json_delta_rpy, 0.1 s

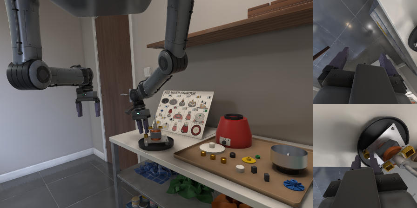R 439 -48 70, -4 -13 -99, -45 -88 14, 29. L 381 234 189, 0 0 -100, -15 -99 0, 94. Base. Camera -559 -178 365, 99 5 -14, 5 -100 -5

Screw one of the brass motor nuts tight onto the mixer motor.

{"right": {"rotation": {"roll": 0.5, "pitch": 1.5, "yaw": 12.3}}}
